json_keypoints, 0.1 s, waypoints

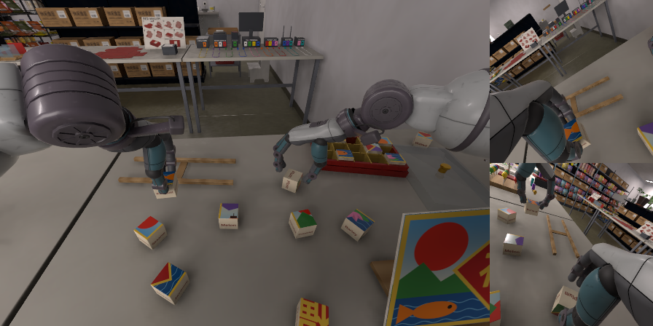R 617 -292 61, 0 16 -99, 78 62 10, 57, tips 21 19 153, 30 97 154, 6 97 155. L 640 30 119, 0 0 -100, -98 20 0, 40, tips 21 -28 153, 30 -87 154, 6 -88 154. Base. Camera 267 -28 430, 73 -25 -63, -33 -94 0
{"right": {"points": [616.8, -310.4, 179.5, 587.0, -315.6, 57.1, 647.5, -267.9, 64.9], "thumb": [21.3, 19.1, 153.2], "index": [30.0, 96.9, 154.4], "middle": [5.7, 97.0, 154.7]}, "left": {"points": [640.1, 29.5, 239.3, 610.5, 35.6, 119.5, 668.8, 23.7, 119.2], "thumb": [21.0, -27.6, 153.0], "index": [29.7, -87.3, 154.2], "middle": [6.2, -87.9, 154.1]}, "base": [0.0, 0.0, 0.000]}

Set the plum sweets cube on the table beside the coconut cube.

{"right": {"points": [588.8, -313.6, 206.3, 590.5, -329.9, 81.1, 629.9, -264.3, 97.6], "thumb": [21.4, 18.5, 153.2], "index": [30.0, 97.3, 154.3], "middle": [5.7, 97.3, 154.7]}, "left": {"points": [640.0, 29.9, 239.1, 616.4, 34.8, 119.3, 661.4, 25.6, 118.9], "thumb": [22.2, -37.6, 151.0], "index": [29.2, -80.6, 152.7], "middle": [5.6, -85.5, 153.4]}}
